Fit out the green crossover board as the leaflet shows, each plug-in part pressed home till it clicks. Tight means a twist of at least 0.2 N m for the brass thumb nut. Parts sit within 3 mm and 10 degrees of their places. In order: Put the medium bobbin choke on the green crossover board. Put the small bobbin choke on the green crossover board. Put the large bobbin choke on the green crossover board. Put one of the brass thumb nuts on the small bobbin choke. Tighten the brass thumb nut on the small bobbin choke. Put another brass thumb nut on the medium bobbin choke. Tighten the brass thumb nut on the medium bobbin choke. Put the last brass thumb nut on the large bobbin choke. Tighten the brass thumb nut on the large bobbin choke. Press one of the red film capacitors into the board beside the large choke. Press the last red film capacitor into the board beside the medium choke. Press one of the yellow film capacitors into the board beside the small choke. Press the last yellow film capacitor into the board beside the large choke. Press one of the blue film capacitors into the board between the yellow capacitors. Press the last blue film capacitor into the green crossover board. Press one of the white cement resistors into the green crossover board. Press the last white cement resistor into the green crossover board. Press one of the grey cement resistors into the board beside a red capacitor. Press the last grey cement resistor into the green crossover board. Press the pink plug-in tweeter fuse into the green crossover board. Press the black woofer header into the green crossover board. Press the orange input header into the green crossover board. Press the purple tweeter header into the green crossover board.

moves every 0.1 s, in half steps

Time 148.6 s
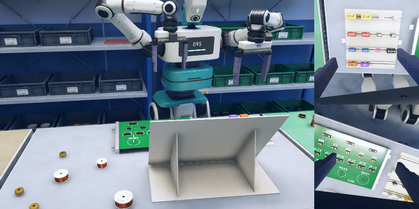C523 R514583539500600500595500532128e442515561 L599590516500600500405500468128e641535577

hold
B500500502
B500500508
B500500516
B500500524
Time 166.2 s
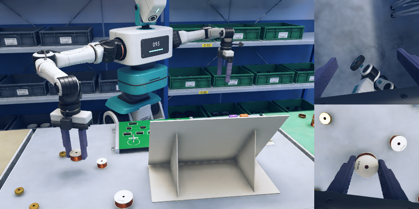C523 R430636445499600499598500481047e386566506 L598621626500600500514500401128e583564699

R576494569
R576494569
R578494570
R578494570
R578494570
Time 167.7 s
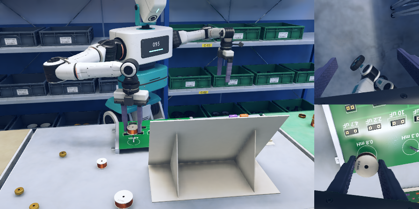C523 R474633485500600500598500481047e400572496 L599621626500600500514500401128e583564699

R502506501
R501512503
R502514501
R500512500
R500518500
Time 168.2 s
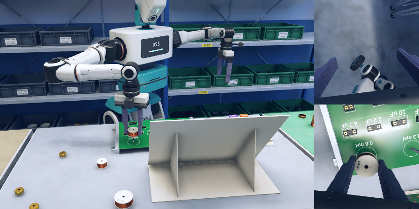C523 R475637485500600500598500481047e400572496 L599621626500600500514500401128e582564699

R500524500
R500528500
R500530500
R500524500
R500516500
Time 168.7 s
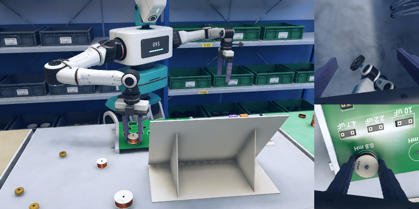C523 R475644485500600500598500481047e400574496 L599621626500600500514500401128e582564699

R500508500
R499504502
hold
hold
R500502500500500500516
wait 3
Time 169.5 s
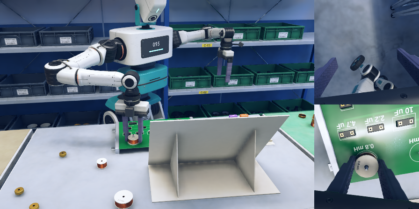C523 R475645485500600500598500481053e400574496 L599621627500600500514500401128e582564699

hold
hold
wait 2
R498478499500500500495
R494456493
R479452472
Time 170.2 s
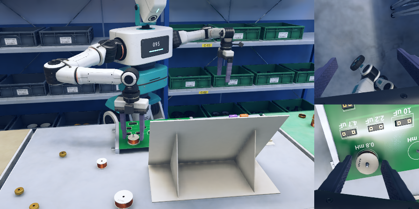C523 R474641485500600500598500481063e400573496 L599621626500600500514500401128e582564699

R461462448
R444480430
R437494419
R434500416
R434502418
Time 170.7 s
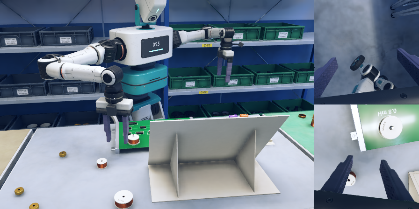C523 R459635465500600501598500481058e393569501 L599621626500600500514500401128e582564699

R438510424
R449522434
R468532457
R486536481
R498524495
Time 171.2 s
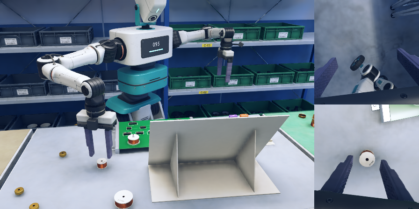C523 R447642451500600501598500481058e392570501 L599621626500600500514500401128e582564699

hold
hold
hold
R500518500
R501536503
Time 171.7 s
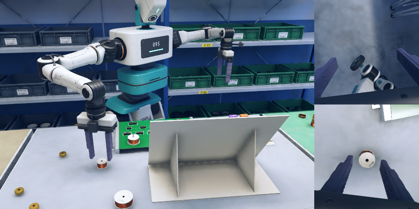C523 R447644451500600500598500481058e392570501 L599621627500600500514500401128e582564699

R503540503
R502532501
R500518500
hold
hold
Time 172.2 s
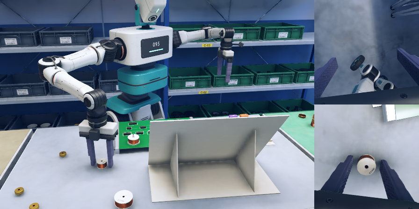C523 R448651451500600500598500481058e393571501 L599621626500600500514500401128e582564699

R500500500500502500460
R500500500500502500460
R500500500500500500460
R500500500500500500460
R500500500500500500490
R500500500500500500490
R500500500500500500490
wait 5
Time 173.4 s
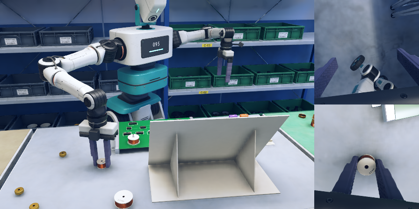C523 R448651451500600500598500480037e393571501 L599621626500600500514500401128e582564699

R502480501
R505458504
R522440515
R542436530
R563454542
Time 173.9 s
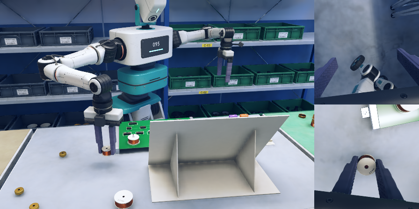C523 R455638456500600500598500480037e393570500 L598621627500600500514500401128e583564699

R578476553
R585488557e540508475
R584492559
R584492559
R582494559
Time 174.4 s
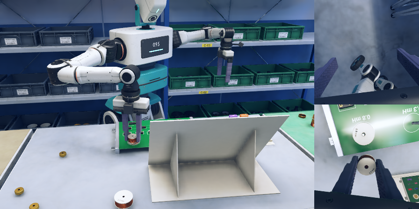C523 R478635472500600500598500480037e405573494 L598621626500600500514500401128e583564699

R583494557
R583494557
R581492556
R574494551
R555496539
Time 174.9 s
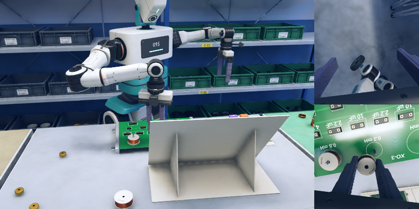C523 R500634487499600500598501480037e424578488 L599621626500600500514500401128e583564699

R537496526
R519498512
hold
hold
hold
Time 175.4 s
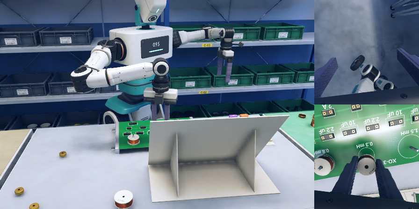C523 R503633489500600500598500480037e429578488 L598621626500600500514500401128e583564699

R499504502
R499510502e494496500
R497514501
R500514500
R500520500
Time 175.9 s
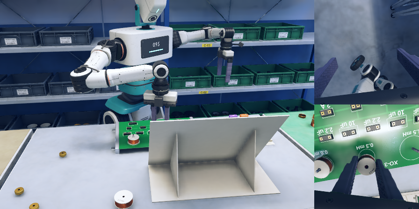C523 R503637489500600500598500480037e428578488 L599621627500600500514500401128e583564699

R500524500
R500528500
R500530500
R500526500
R500518500
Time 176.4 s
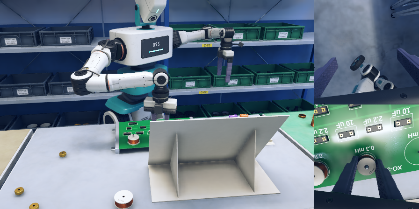C523 R503644489500600500598500480037e428581488 L599621626500600500514500401128e583564699

R500510500
hold
R500500500
hold
hold
R500502500500500500516
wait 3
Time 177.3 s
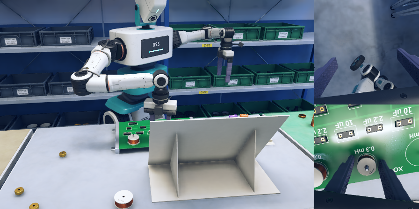C523 R503645489500600500598500480053e428582488 L599621626500600500514500401128e583564699

hold
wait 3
R500484500
R500466500
R500448500
R500436500
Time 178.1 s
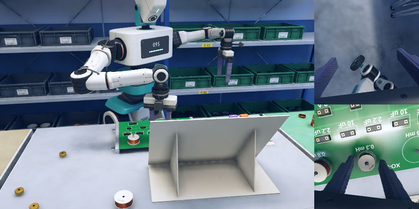C523 R503638489500600500598500480053e428579488 L599621626500600500514500401128e583564699

R500434500
R500438500
R500452500
R500468500
R500484500
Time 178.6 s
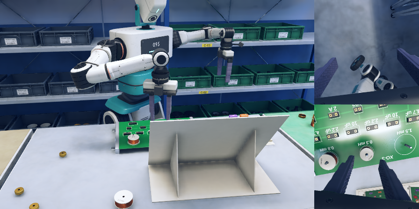C523 R503624489500600500598500480053e430574487 L599621627500600500514500401128e583564699

R500496500
hold
hold
B502500496
B507500482
L501500498 B514500464
